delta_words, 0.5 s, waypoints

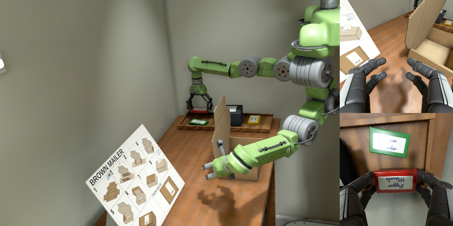R 74 796 1951, 0 100 0, -93 0 37, 90, tips 18 -55 147, 18 51 147, -18 51 147, -18 -54 147. L 85 745 1218, -27 57 77, 94 0 33, 45, tips 19 31 146, 18 -31 146, -18 -31 146, -18 31 147. Base. Camera 1638, -4 38 92, 99 12 0

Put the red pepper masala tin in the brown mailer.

R right 5 up 53 near 4 ccw 21 close 15t500514500i500478499m500478499r500523500 L right 0 open 1t500500500i500500500m500499500r500500500 B500500500
